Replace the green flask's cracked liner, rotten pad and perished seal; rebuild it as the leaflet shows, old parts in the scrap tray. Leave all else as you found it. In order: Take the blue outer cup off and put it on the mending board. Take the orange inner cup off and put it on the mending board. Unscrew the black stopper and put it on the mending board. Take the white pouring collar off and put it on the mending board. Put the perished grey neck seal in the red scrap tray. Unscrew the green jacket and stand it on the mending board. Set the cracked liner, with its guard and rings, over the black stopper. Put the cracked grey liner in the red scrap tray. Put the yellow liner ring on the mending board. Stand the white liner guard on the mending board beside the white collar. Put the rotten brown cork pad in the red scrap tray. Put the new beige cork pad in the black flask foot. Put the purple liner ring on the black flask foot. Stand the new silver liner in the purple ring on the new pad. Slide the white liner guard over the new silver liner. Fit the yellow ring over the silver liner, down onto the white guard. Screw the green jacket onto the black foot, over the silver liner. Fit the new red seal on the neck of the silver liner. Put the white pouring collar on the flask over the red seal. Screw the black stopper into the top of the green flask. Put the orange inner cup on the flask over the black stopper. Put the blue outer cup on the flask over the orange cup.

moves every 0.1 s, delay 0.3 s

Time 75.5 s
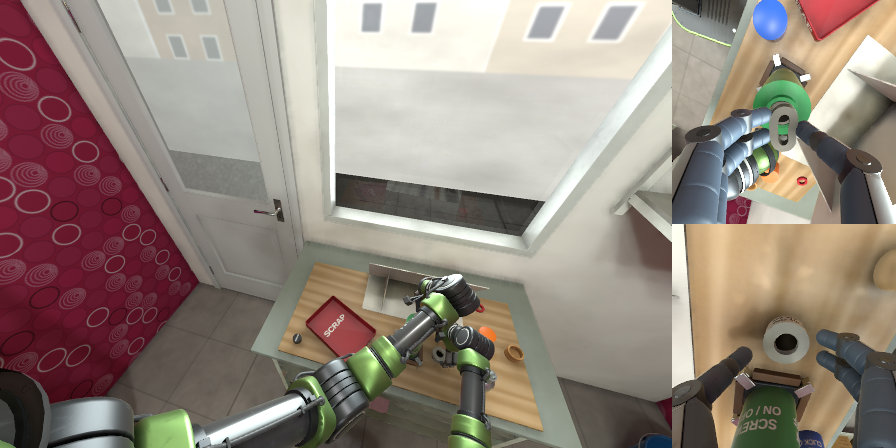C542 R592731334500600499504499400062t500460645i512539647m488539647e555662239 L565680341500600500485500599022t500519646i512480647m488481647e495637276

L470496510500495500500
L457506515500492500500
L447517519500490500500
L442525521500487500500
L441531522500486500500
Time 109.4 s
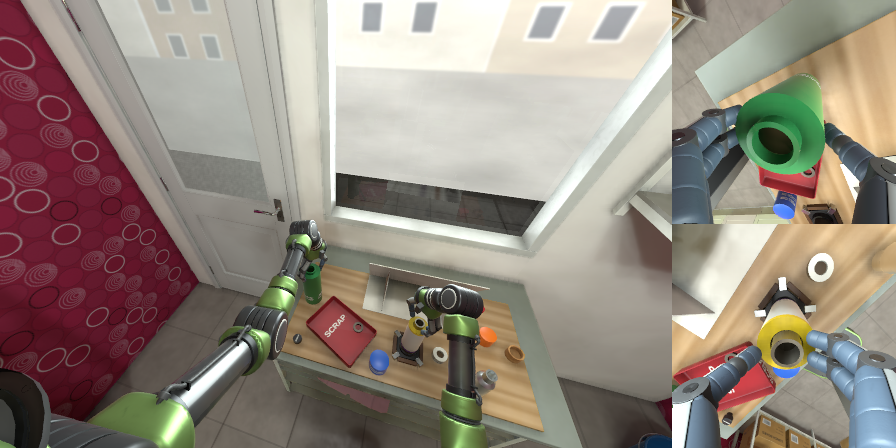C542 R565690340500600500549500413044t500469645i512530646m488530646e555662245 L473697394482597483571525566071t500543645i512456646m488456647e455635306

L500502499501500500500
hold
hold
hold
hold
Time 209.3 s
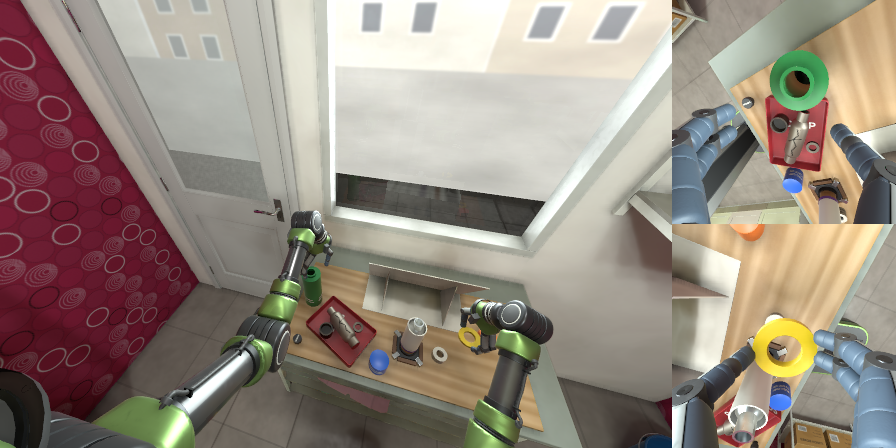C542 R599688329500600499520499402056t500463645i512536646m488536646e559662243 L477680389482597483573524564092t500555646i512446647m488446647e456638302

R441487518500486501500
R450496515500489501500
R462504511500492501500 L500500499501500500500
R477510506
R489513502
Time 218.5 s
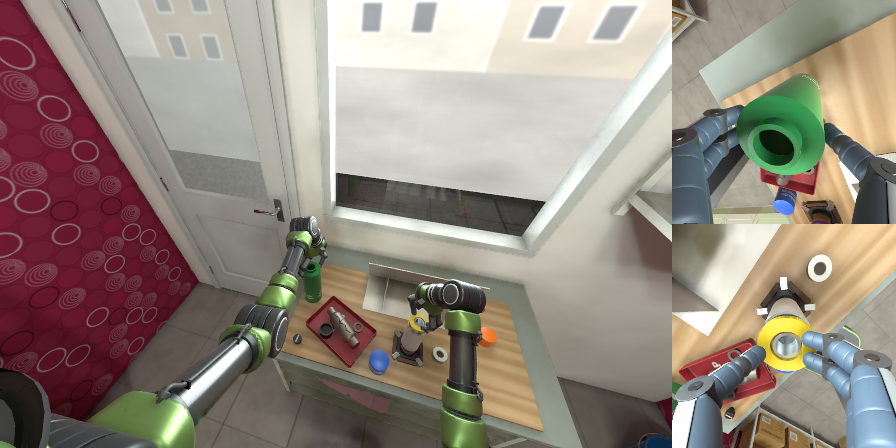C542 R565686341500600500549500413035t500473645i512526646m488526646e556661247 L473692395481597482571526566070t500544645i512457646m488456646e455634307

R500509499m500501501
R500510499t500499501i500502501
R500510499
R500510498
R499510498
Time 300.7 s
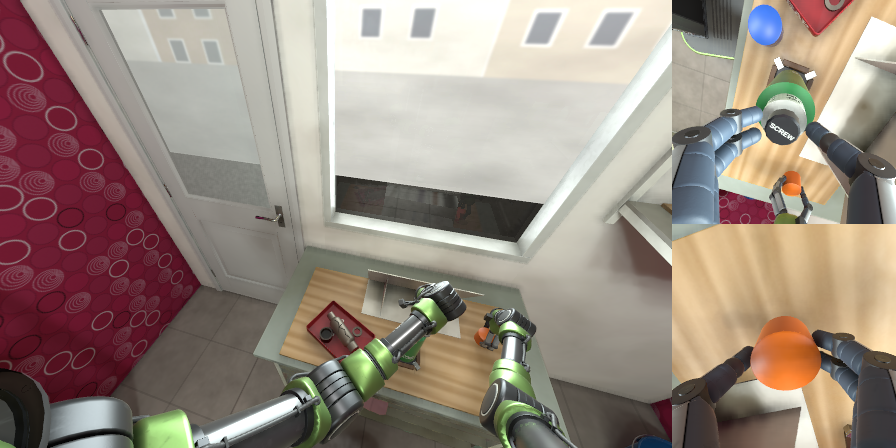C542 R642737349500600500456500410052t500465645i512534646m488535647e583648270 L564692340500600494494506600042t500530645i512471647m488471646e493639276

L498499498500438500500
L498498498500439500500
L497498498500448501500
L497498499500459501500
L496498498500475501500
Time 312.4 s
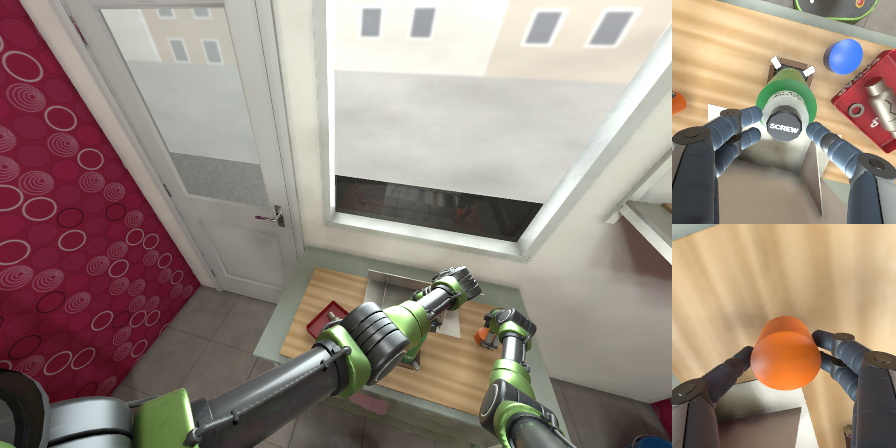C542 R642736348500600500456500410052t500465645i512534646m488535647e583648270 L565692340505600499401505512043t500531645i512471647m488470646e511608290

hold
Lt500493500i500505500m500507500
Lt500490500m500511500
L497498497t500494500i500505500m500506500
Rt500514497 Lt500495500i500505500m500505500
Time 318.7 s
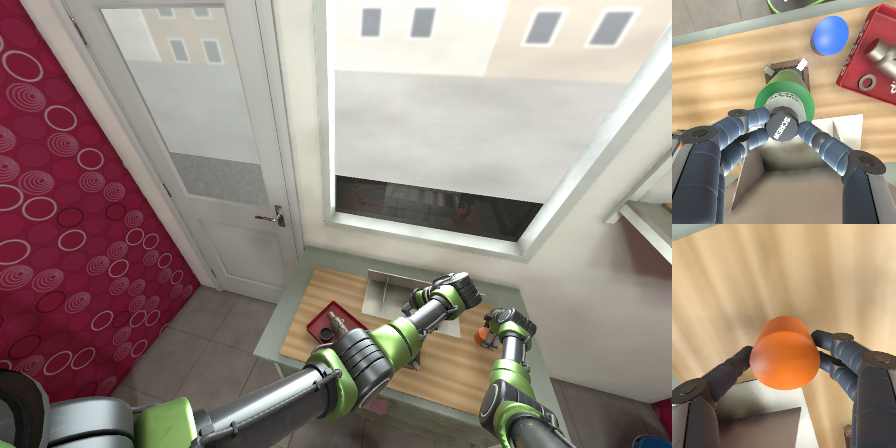C542 R642736348500600500456500410052t500465646i512534646m488534647e583648270 L564692340504600496417505555026t500521645i512478646m488478646e506622284

L499498499501547500500t500483493
L500498499501547500500
L499499499501547499500t500481493i500514496m500516495
L499502498500547500500t500489497i500510497m500511497
L498503498500548500500i500509497m500509497
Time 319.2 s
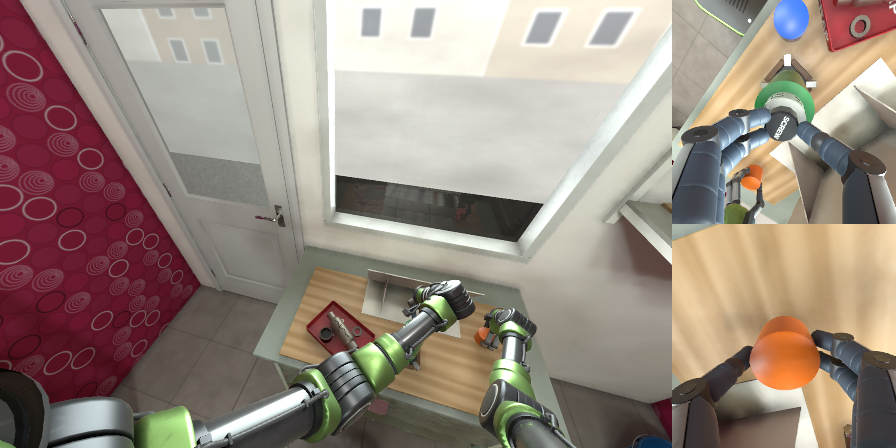C542 R642736348500600500456500410052t500465646i512534646m488534647e583648270 L565691340501600495470506595022t500520644i512480645m488480646e498634278

L498503498499548500500t500491497m500510497
L498499499500495500500t500493498i500508497m500508497
hold
L498500500t500493498
hold
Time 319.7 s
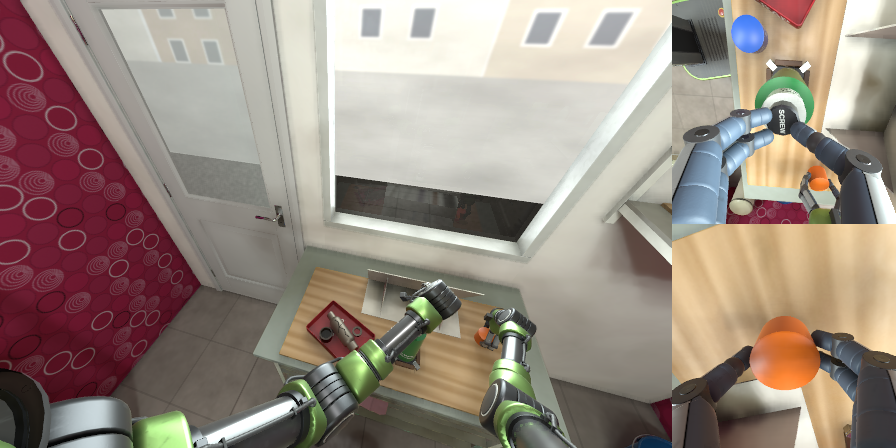C542 R642736349500600500456500410052t500465646i512534646m488534647e583648270 L566690341498600495536505593016t500515642i512480646m488484646e490641276

hold
L497500499500505500500t500494498i500507498m500504498
L497500499500511500500t500496499i500506499m500502499
L497500499500516500500t500498500i500504499m500501500
L497501499500518500500t500499500i500503499m500499500
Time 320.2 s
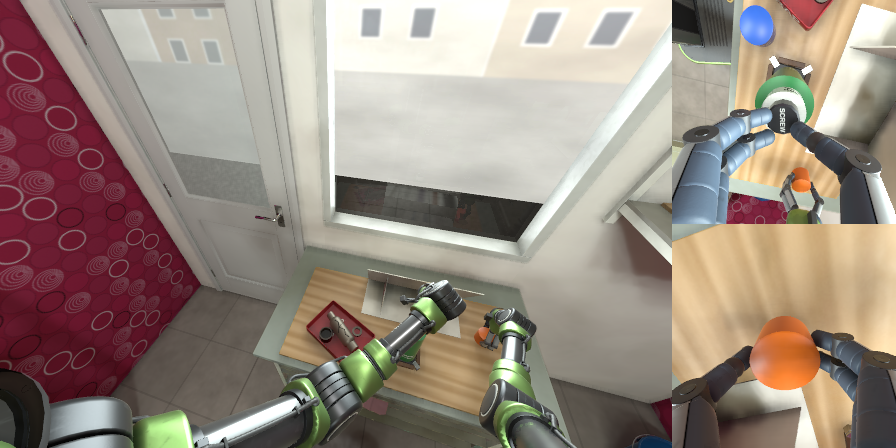C542 R642736349500600500456500410052t500465646i512534646m488534647e583648270 L566690341499600496514504599016t500515643i512480646m488484645e492640276

L497501499500519500500t500501500
L498502499500519501500t500503501i500501500m500497501
L498501500500519501500t500503501m500497501
L498501500499518500500t500502501
L498501499499518500500t500501500m500500501
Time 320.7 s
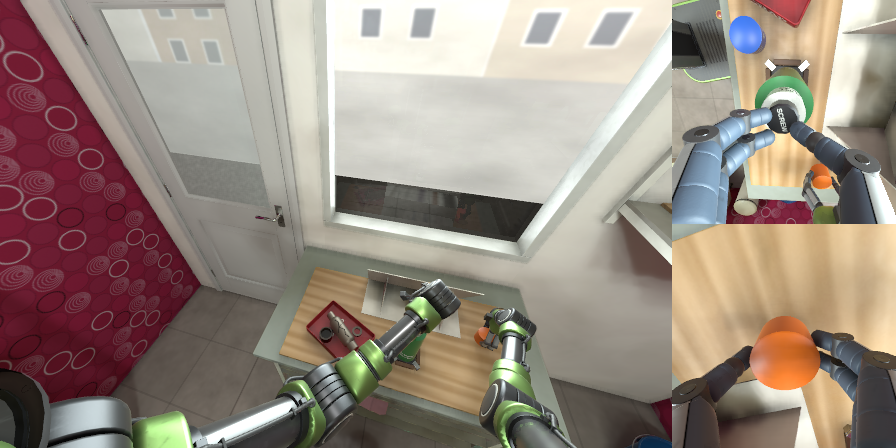C542 R642736349500600500456500410052t500465646i512534646m488534647e583648270 L566690341498600496537504593016t500515643i512480646m488484645e490642276

L498501499500518500500i500502499
L498501499500517500500m500501500
L499500499500515500500t500498500i500503499m500503499
hold
hold
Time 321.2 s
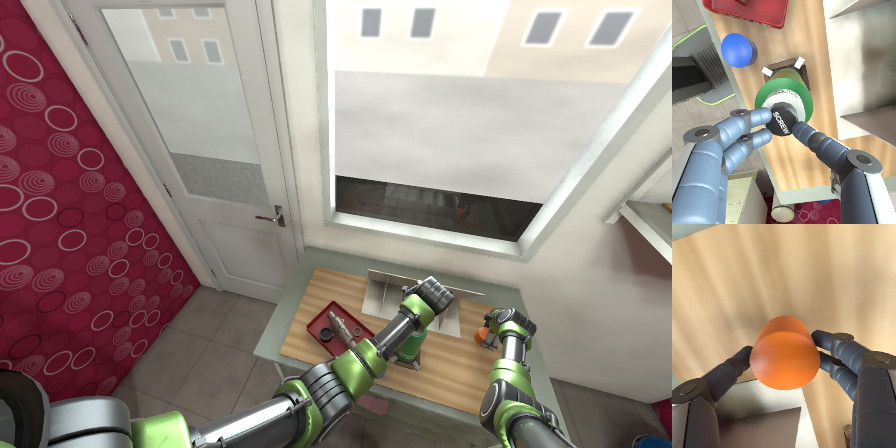C542 R642736349500600500456500410052t500465646i512534646m488534647e583648270 L566690340497600496561505579019t500517644i512480646m488481646e488643276

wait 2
Li500502500
L498500499t500499500i500501500m500501500
Lt500501500i500499500m500499500
L498500499500499500500t500503500i500498500m500498500
L498501499500490500500t500504500i500496500m500496500
L497501499500477500500t500505500i500495500m500495500
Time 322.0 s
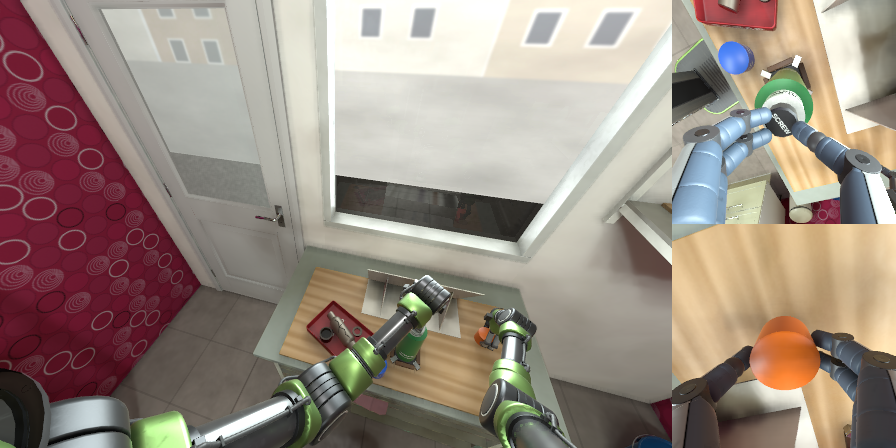C542 R642736349500600500456500410052t500465646i512534646m488534647e583648270 L566690340496600497569505573019t500516644i512480646m488481646e487643277

L497502498500459500500t500512501i500493500m500490500
L496502498500444500500t500513501m500492500
L496502497500435500500t500513501
L497501499501434500500t500504501m500498500
L498500499501443500500
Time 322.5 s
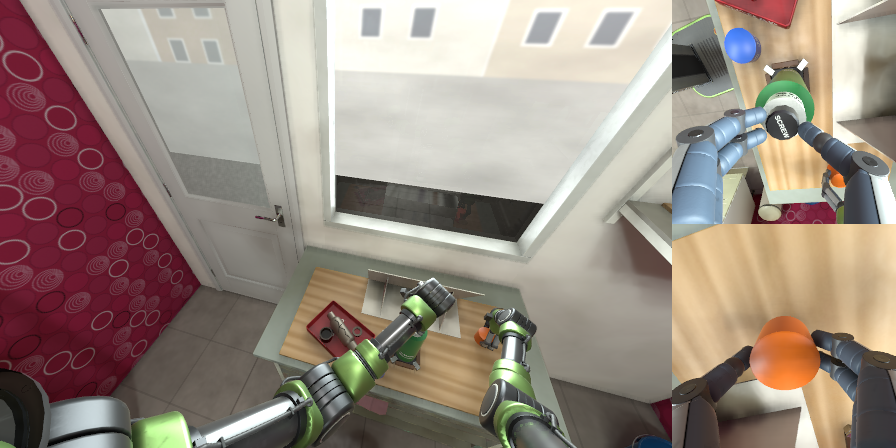C542 R642736349500600500456500410052t500465646i512534646m488534647e583648270 L565691340497600495543506590034t500525644i512474646m488474646e488642276

L498499500501455500500t500497500
L498499500501472500500t500498500
hold
hold
hold
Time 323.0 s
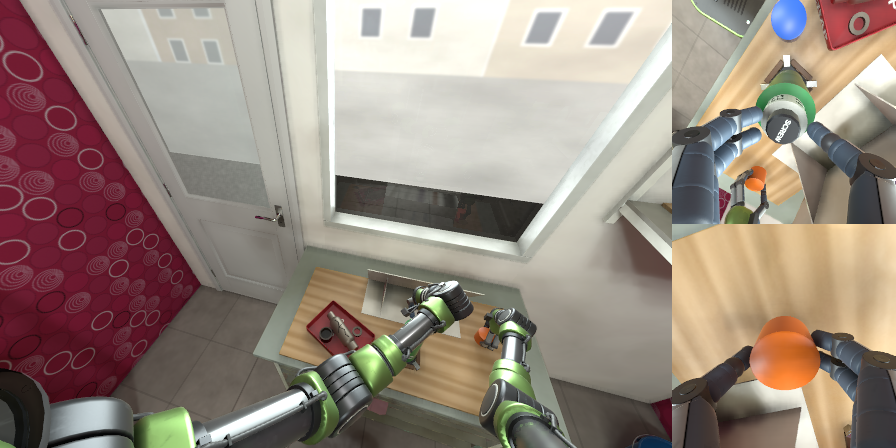C542 R642736349500600500456500410052t500465646i512534646m488534647e583648270 L564692340502600495462506592043t500531645i512471646m488471646e496635278

hold
hold
hold
L500499498
hold
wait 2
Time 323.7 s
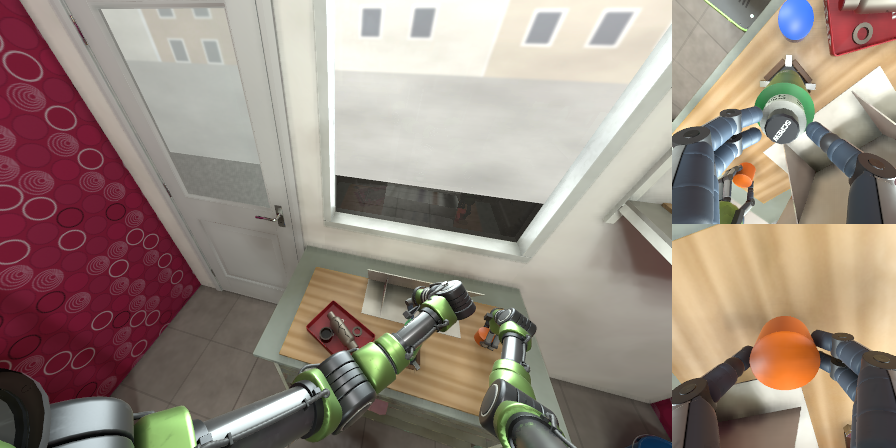C542 R642736349500600500456500410052t500465646i512534646m488534647e583648270 L564692340502600495456505590042t500530645i512471646m488471646e498634279

L499499499t500496500i500503500m500504500
Lt500493500i500506500m500507500
Lt500494498i500505499m500505499
Lt500498500i500502500m500502500
Li500504500m500504500
L499499499500502500500t500502501i500503501
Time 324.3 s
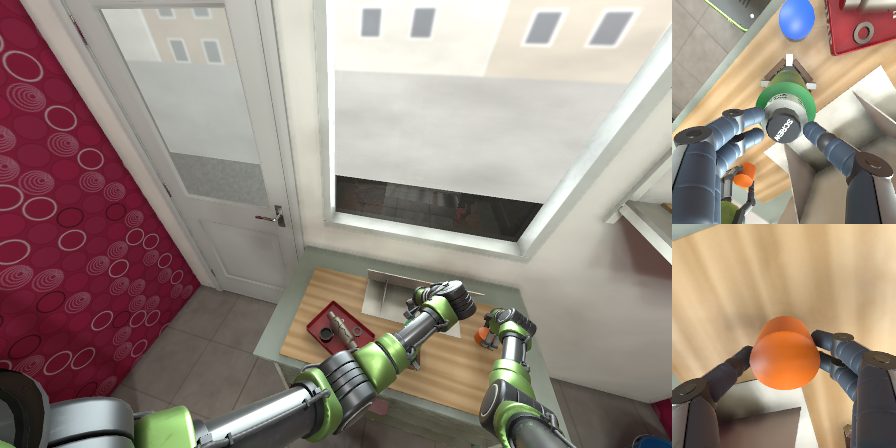C542 R642736349500600500456500410052t500465646i512534646m488534647e583648270 L564692340502600495456505590034t500526645i512474646m488475646e498633279

L499499499500506500500i500504501
L499499499500512500500t500496500i500501500
L498499499500516500500t500486496i500508497m500509497
L498499499500517500500t500478491i500515494m500515494
L498499499500513500500i500515494m500515494
L499499499500509499500t500479492i500517494m500517494
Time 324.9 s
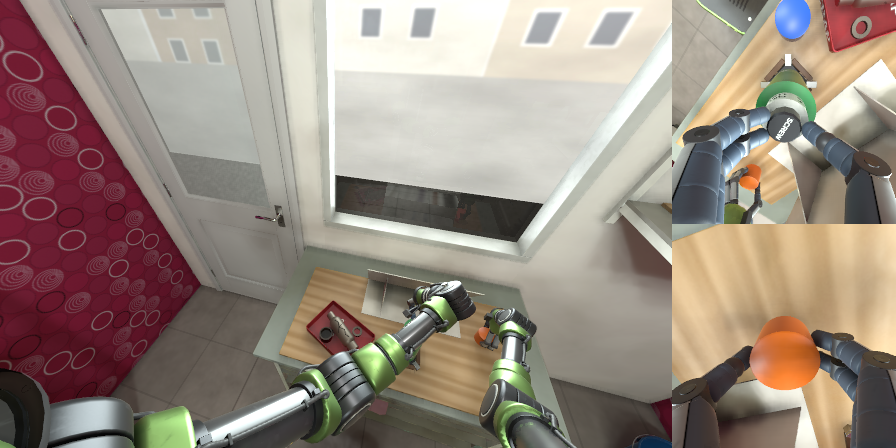C542 R642736349500600500456500410052t500465646i512534646m488534647e583648270 L565692340502600495464505593030t500525645i512478647m488478646e498634278

Lt500478491i500519493m500519493
L498498498
hold
Lm500519493
hold
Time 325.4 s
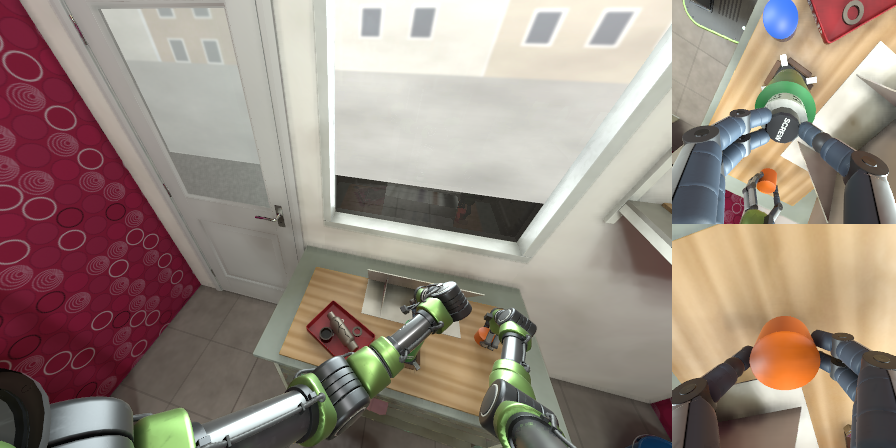C542 R642736349500600500456500410052t500465646i512534646m488534647e583648270 L565692340501600494478506597025t500522644i512480646m488480646e495636277

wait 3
L498498499
L498497499
hold
hold
Lt500483494i500514496m500515495
Lt500494499i500505499m500505499
Lt500501500i500499500m500499500
L499497499t500502500i500498500m500498500
L498492499t500503500i500497500m500497500
L498486498t500503500i500496500m500496500
L498481498t500506500i500493500m500493500
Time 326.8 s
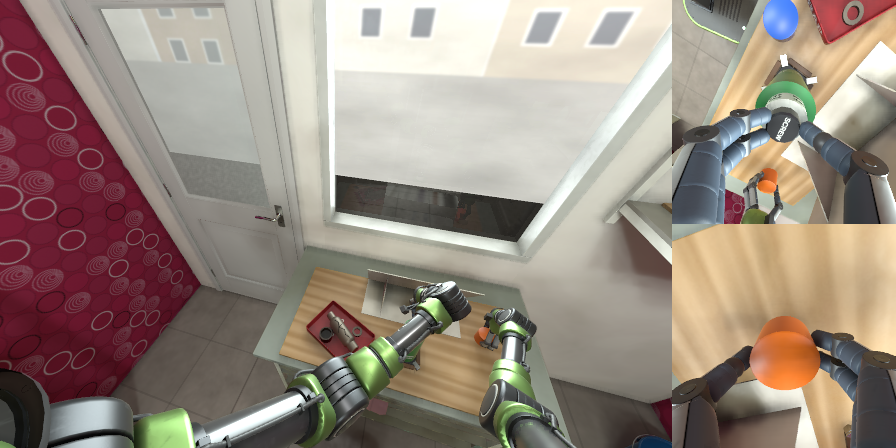C542 R642736348500600500456500410052t500465646i512534646m488534647e583648270 L564692340501600494478506597027t500523645i512479646m488479646e495637277

L499480499i500493500
L499486499m500495500
L499492499t500502501
hold
hold
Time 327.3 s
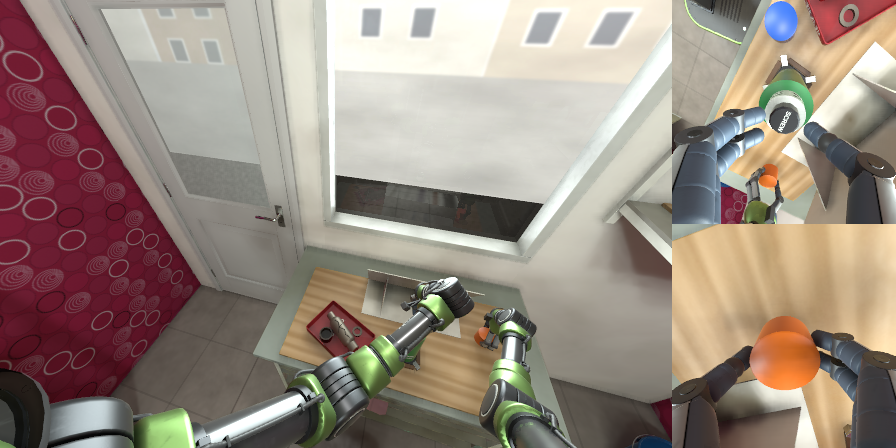C542 R642736349500600500456500410052t500465646i512534646m488534647e583648270 L564686340501600495479506598039t500529645i512473646m488472646e495637277

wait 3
L499500499
hold
L499500499
hold
hold
L498504499
L498509499
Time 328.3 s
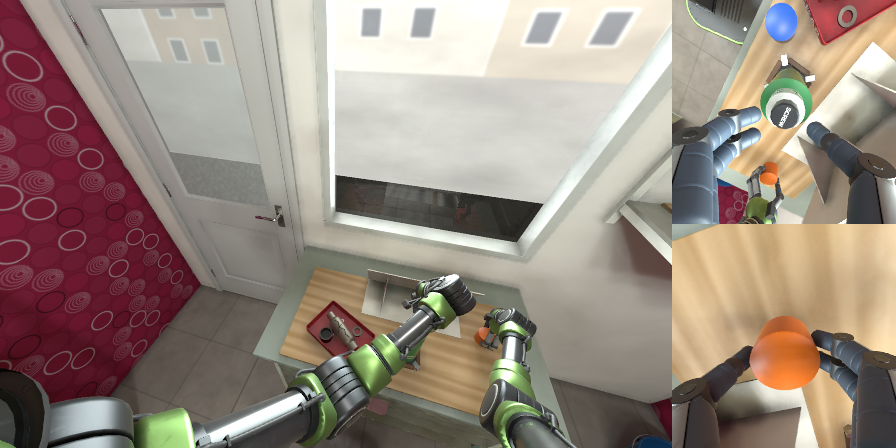C542 R642736349500600500456500410052t500465646i512534646m488534647e583648270 L564685340501600495479506598044t500531646i512470646m488470646e496636277

L498515499
L499517499
L499516499
L499512498
hold
hold
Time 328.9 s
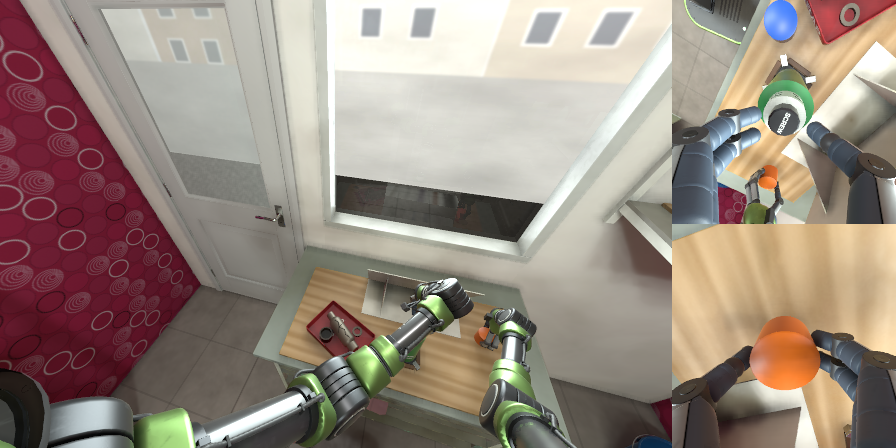C542 R642736349500600500456500410052t500465646i512534646m488534647e583648270 L564689340501600494479506598044t500531646i512470646m488470646e495637277

L499500499
hold
hold
hold
Lt500491500i500508501m500507501
Lt500497499i500501500m500501500
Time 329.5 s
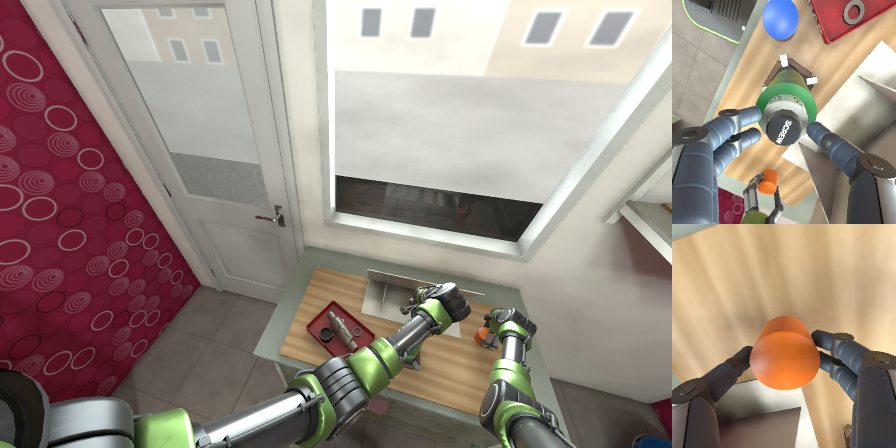C542 R642736349500600500456500410052t500465646i512534646m488534647e583648270 L565693340501600495479506598044t500531646i512470646m488470646e495637277

Lt500488497i500508499m500508499
Lt500495500i500505500m500505500
L498499499500501500500t500497500m500504500
Lt500504501i500504501m500503501
L498499498500505500500t500495498i500504499m500503499
L499499498500509500500t500483494i500511496m500511497
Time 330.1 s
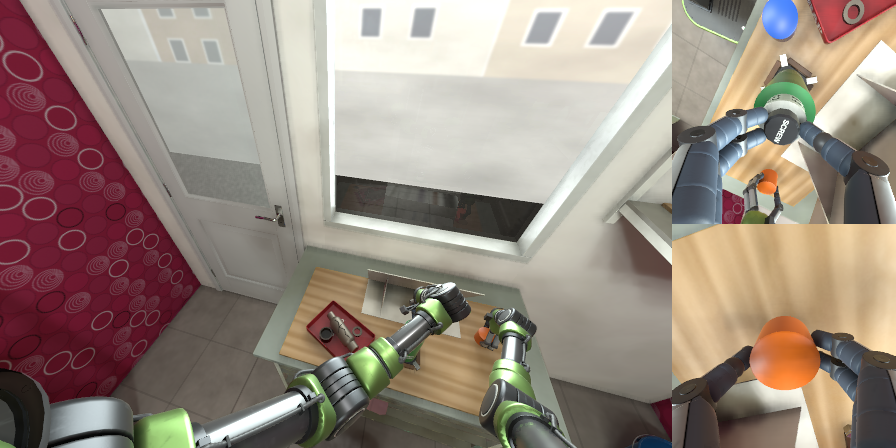C542 R642736349500600500456500410052t500465646i512534646m488534647e583648270 L564693340501600495479506598029t500523645i512477646m488476646e495637277

L499499499501513500500t500474489i500517493m500517494
L499499499501515500500t500475489i500517493m500517494
L499498499500515500500t500476490i500518493m500518493
L499498499500515500500t500478491m500518494
L499498499500515500500
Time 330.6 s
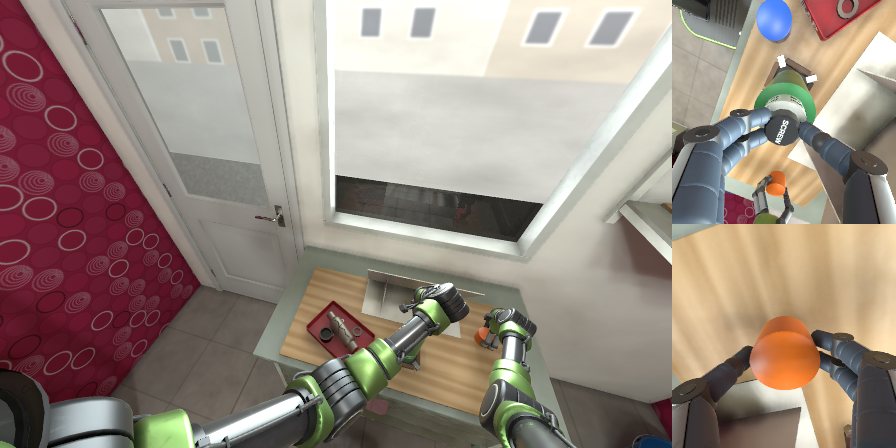C542 R642736349500600500456500410052t500465646i512534646m488534647e583648270 L564693340501600495490505599025t500521644i512480646m488478646e494638277

L499498499501516500500m500517494
L498499499500498500500
hold
hold
hold
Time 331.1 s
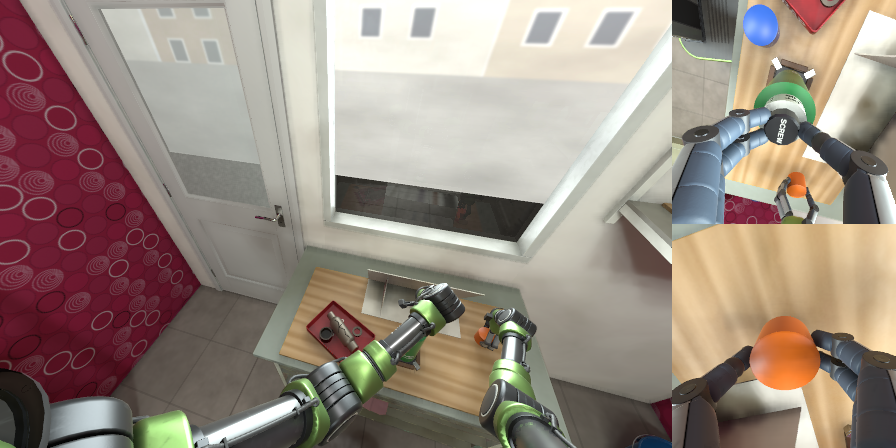C542 R642736348500600500456500410052t500465646i512534646m488534647e583648270 L565693340499600495510505599025t500521644i512479646m488479646e492640276

hold
Lt500484495i500513496m500512497
L499499498500500500500t500495499i500504499m500504499
Lt500501500i500499500m500499500
L499498498t500502500i500498500m500498500
L498492499t500503500i500497500m500497500
L498486499t500504500i500495500m500495500
L499481499t500506500i500494500m500495500
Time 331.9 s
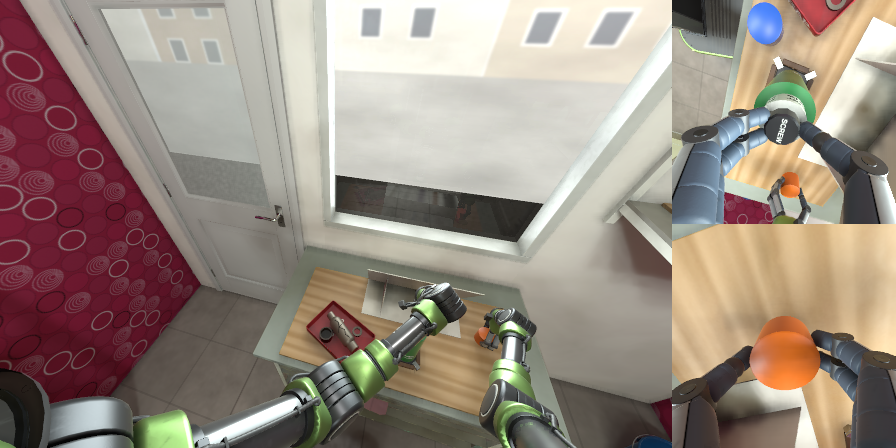C542 R642736349500600500456500410052t500465646i512534646m488534647e583648270 L565693340499600494502506600028t500523644i512478646m488477646e493639276

L499480499t500505501
L499485499
hold
Lm500499500
hold
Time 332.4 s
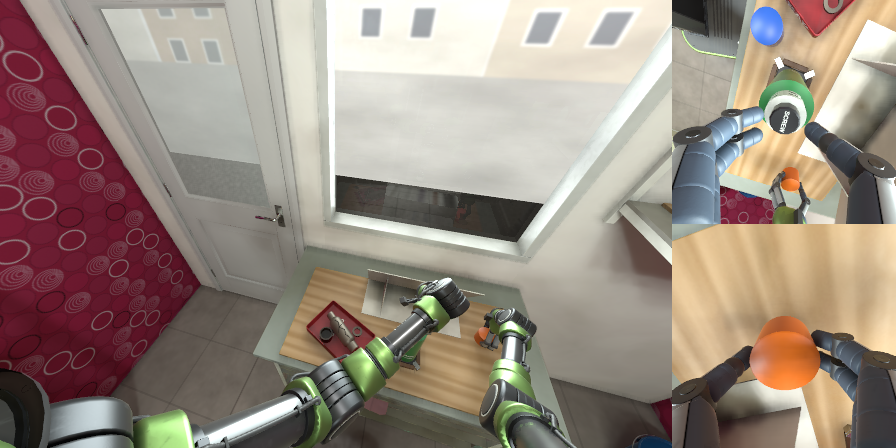C542 R642736349500600500456500410052t500465646i512534646m488534647e583648270 L565687340500600494502506600040t500529645i512472646m488472646e493639276

hold
R497491498500499500500 L496493498500501500500t500508500i500491500m500491500
R494482496500498500500 L493489496t500517500i500483500m500483500
R486469491500495500500 L483489491501503500500t500517500i500482500m500483500
R477460486500492500500 L473495486501504500500t500512500m500488500
R467453481500489500500 L460506480501507500500i500494500
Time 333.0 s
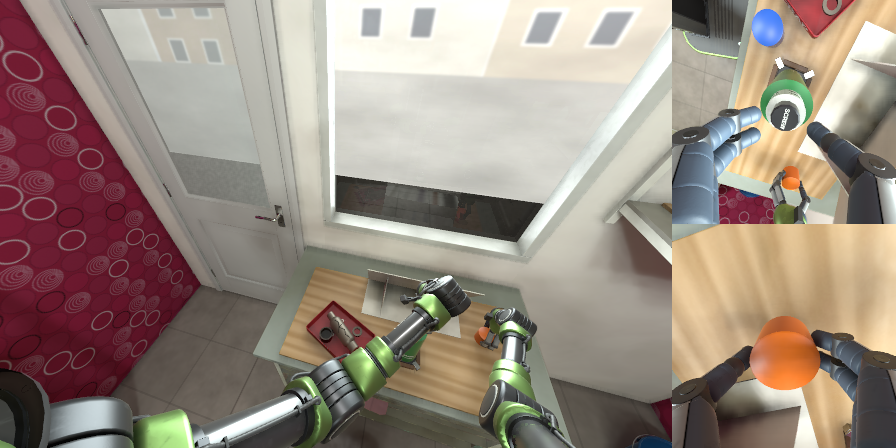C542 R642735348500600500457500410052t500465646i512534646m488534647e583649270 L564685340499600494502506600049t500533646i512468647m488468647e493639276

R460451476500486500500 L451517476501509499500
R455452473500484500500 L448530475501511499500
R452454472499482500500 L452541477502512500500
R450455474499481500500 L461551481502513500500
R450456478499480500500 L470559485502513500500
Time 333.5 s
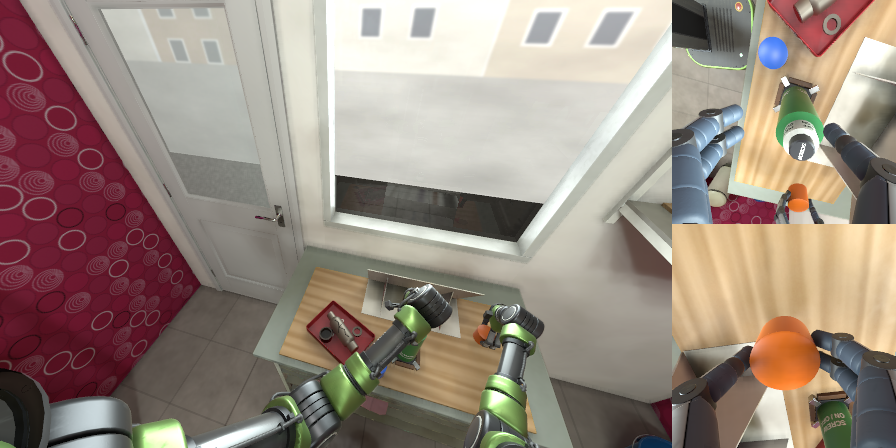C542 R631718342500600500470500405052t500465646i512534646m488534647e573656258 L550687333500600496511504599078t500548646i512453647m488453647e482648270

R449455482500480501500 L479564489502513499500
R448455487499479501500 L486566493501513499500
R446455493499479501500 L492563496501511499500
R445455498499479501500 L495558497501509499500
R445455504500480500500 L497545498501506499500
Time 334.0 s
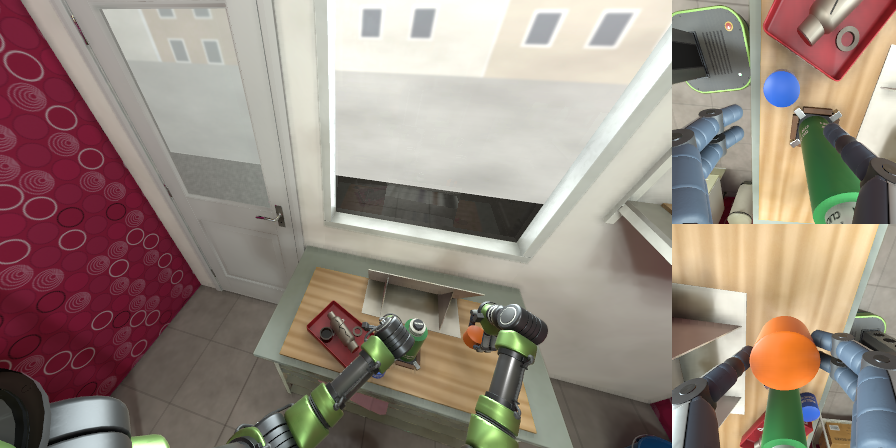C542 R610699333501600500498500400052t500465646i512534646m488534647e562661246 L537710327499600499530501595079t500548646i512452647m488453647e464658259

R445456509500480500500 L498532498501504499500
R444458513500481500500 L499517499
R444462515499483501500
R448473515499486501500
R454486514500489501500
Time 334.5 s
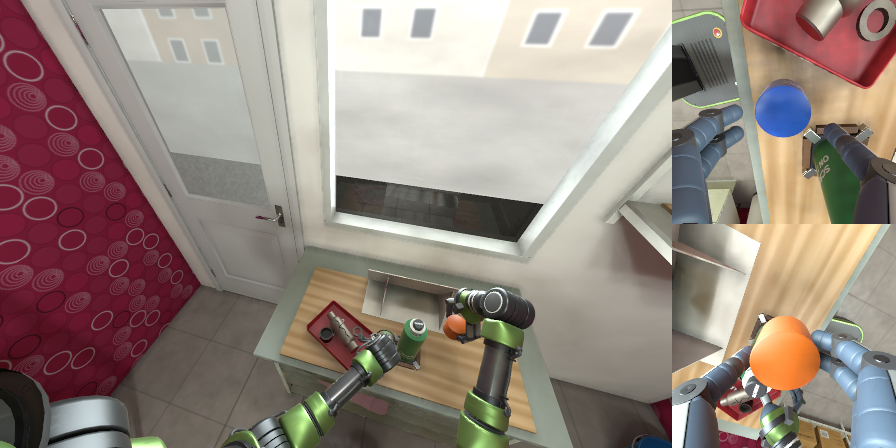C542 R587680334501600500528500404052t500465646i512534646m488534647e559661245 L535731326500600499540501592079t500548646i512452647m488453647e462659257

R464504511500491501500
R473519508500493501500
R484529504500494500500
R491532501
R496527500501498500500
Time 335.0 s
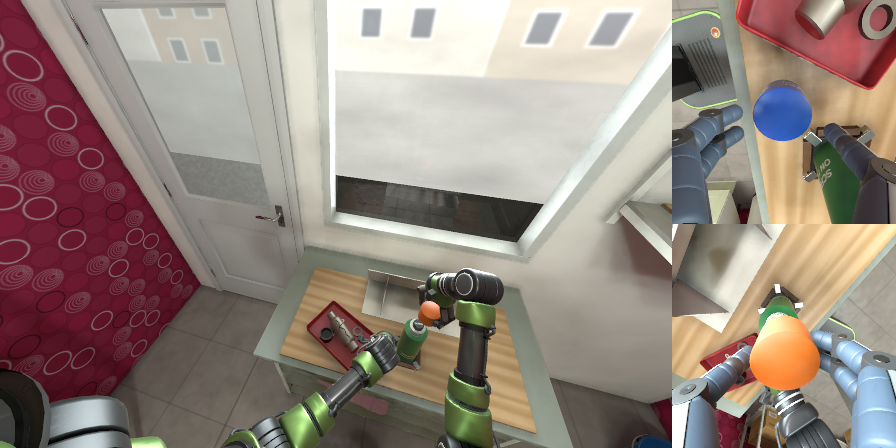C542 R568673340501600499545499411052t500465646i512534646m488534647e557660252 L535732326500600500540500591079t500548646i512452647m488453647e462659257

R498521499
R499512499
hold
hold
hold
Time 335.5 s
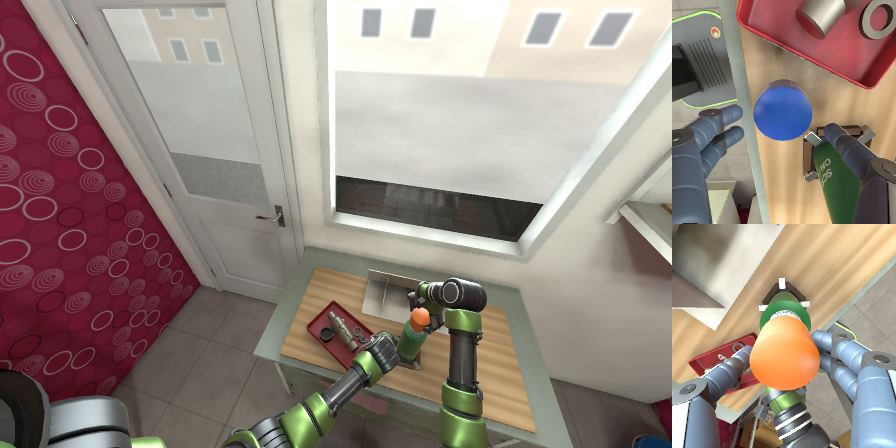C542 R565685341501600500549499413052t500465646i512534646m488534647e556661248 L535732326500600500540500591079t500548646i512452647m488453647e462659257

hold
L499501499
R499501499 L499503499
R500502499 L499505500
R500502499 L499506500
R500502499 L499506500
R500502499 L498506500
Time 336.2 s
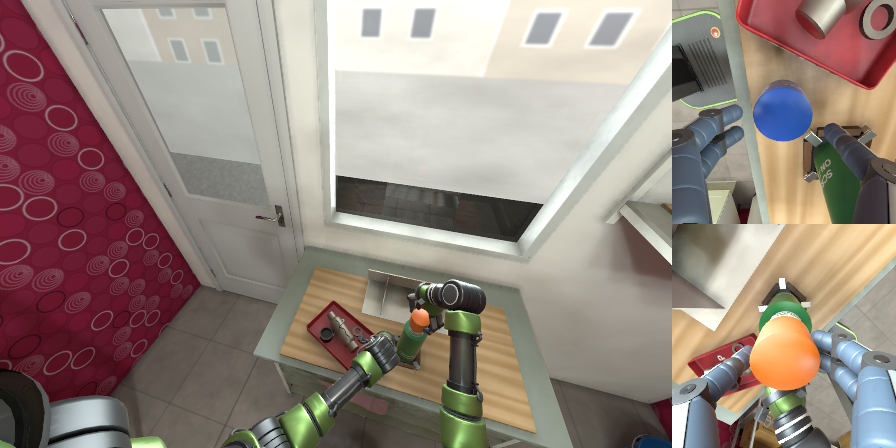C542 R565685341501600500549500413052t500465646i512534646m488534647e555661247 L535732326500600500541500591079t500548646i512452647m488453647e462659257

R499502498 L499507500
R499501498 L499507499
L499506499
R499500499 L499506498
L499506499
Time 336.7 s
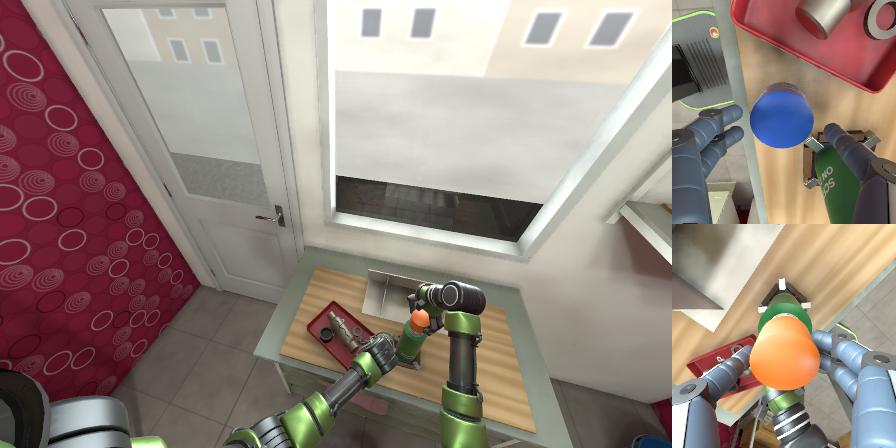C542 R565687341501600500549500413052t500465646i512534646m488534647e555661246 L535735327500600500541500591079t500548646i512452647m488453647e462659258

R499501499 L499507499
L499507499
R499501499 L499507499
L499506499
R499501499 L499507499
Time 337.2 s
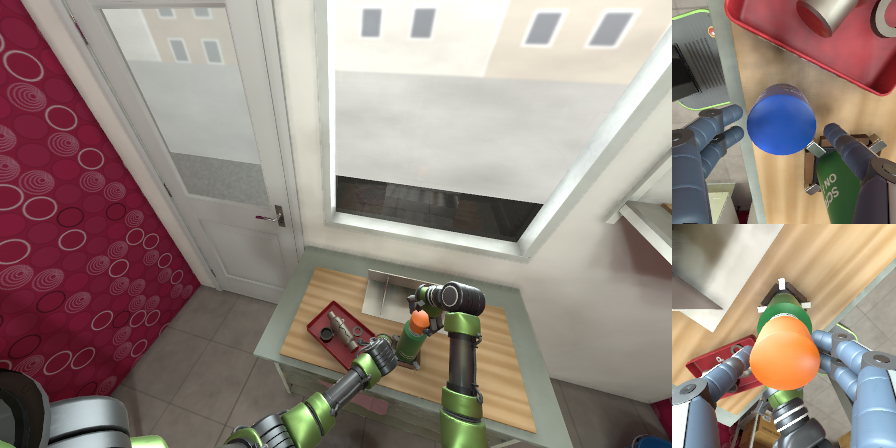C542 R565687341501600500549500413052t500465646i512534646m488534647e555661246 L535738327500600500541500591079t500548646i512452647m488453647e463659258

R499501499 L499507499
R499502499 L499507499
R499502499 L499506499
R499502499 L500506499
R499503499 L500504500
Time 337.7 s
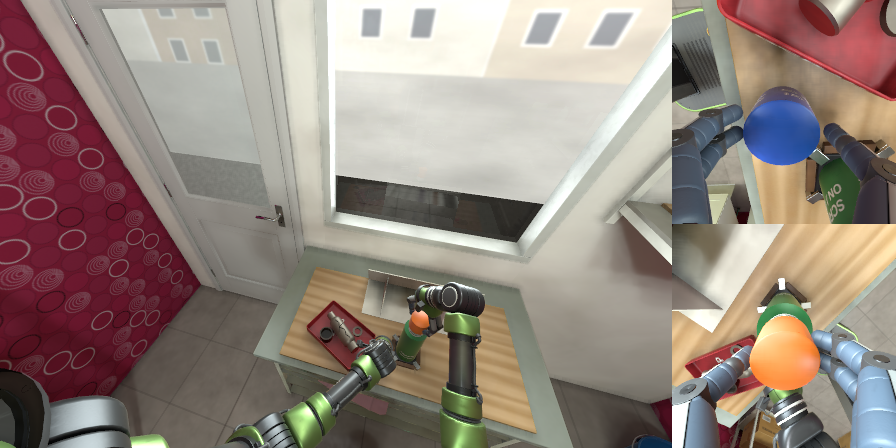C542 R565688341501600500549500413052t500465646i512534646m488534647e555661246 L535742327500600500540500591079t500548646i512452647m488453647e464658259

R499505499
R499506499
R499506499
R499506499
R499506499
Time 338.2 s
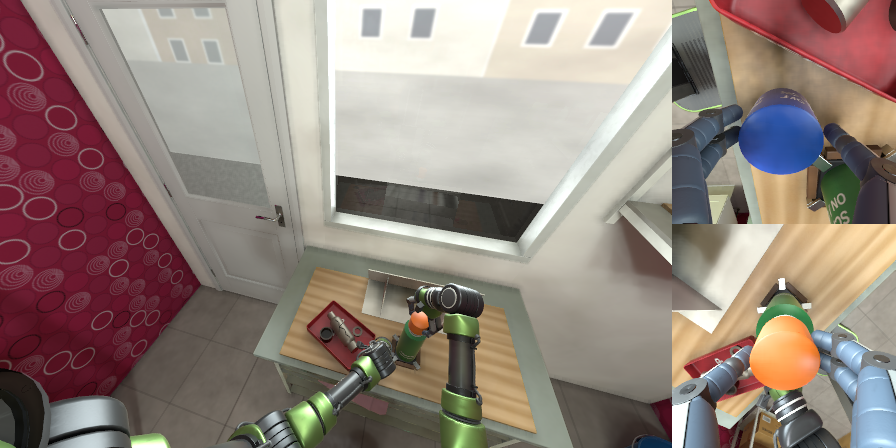C542 R565690341501600500549500413052t500465646i512534646m488534647e555662245 L535744327500600500540500591079t500548646i512452647m488453647e465658260

R499506499t500514496i500489498m500490499
R499506499
R499506499
R499506499
hold
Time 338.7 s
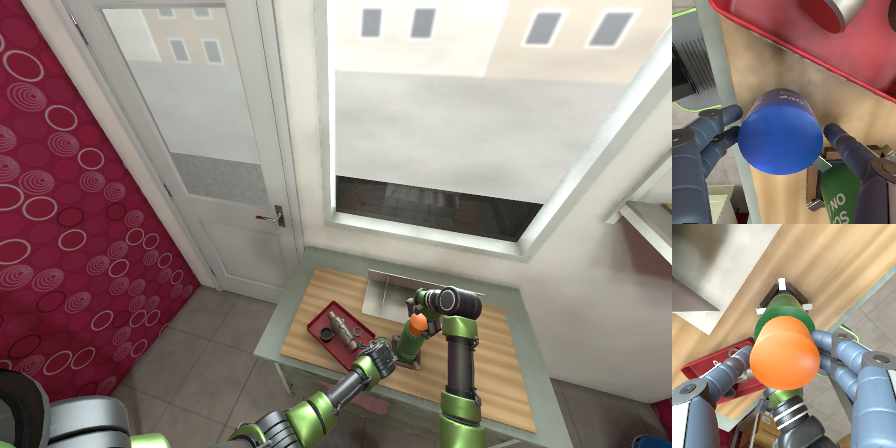C542 R565693341501600500549500413052t500465646i512534646m488534647e555662244 L535744327500600500540500591079t500548646i512452647m488453647e465658260

hold
hold
hold
hold
hold
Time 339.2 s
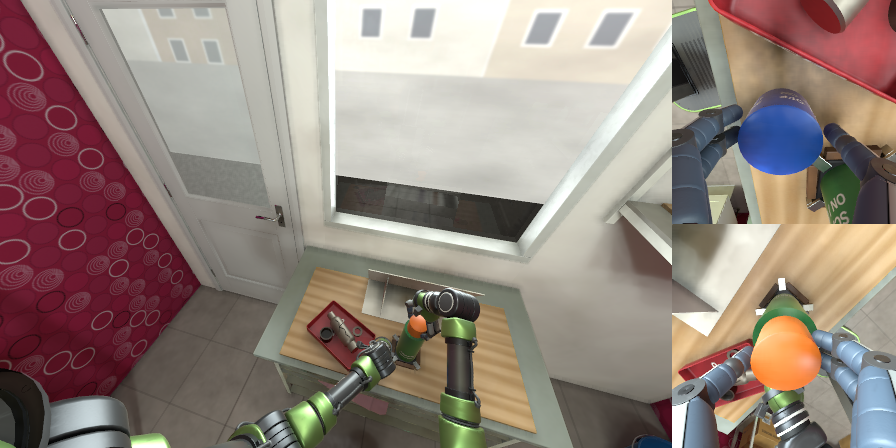C542 R565695341501600500549500413052t500466645i512534646m488535647e555662244 L535744327500600500540500591079t500548646i512452647m488453647e465658260

hold
L500500500
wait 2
L499499499
hold
Rt500511498i500490498 Lt500498500i500502500m500502500
Rt500505499i500496499m500496499 Lt500495500i500505500m500505500
R499499499500499501500t500499500i500501500m500501500
Rt500498500i500502500m500502500 Lt500495500i500505500m500505500
R499499499500500500500t500497500i500503500m500503500 Lt500495500i500505500m500505500
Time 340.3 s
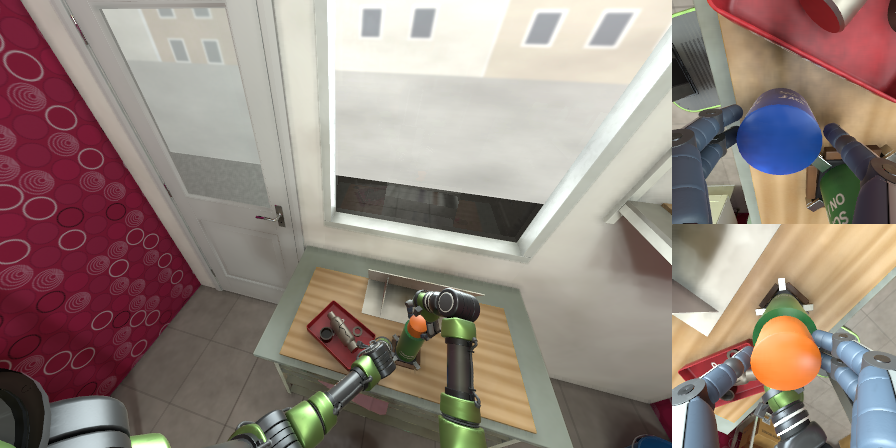C542 R565695341501600500549500413052t500465645i512534646m488535647e555662244 L535744327500600500540500591077t500548646i512453647m488453647e465658260

R499495499t500496500i500504500m500504500 Lt500495500i500505500m500505500
R499490499t500492500i500507500m500507500 Lt500495500i500505500m500505500
R499481499 L499497499t500500499i500505500m500501500
R499474499 L499493499t500490498i500507499m500507499
R499473499 L499488499t500476494i500517497m500518497
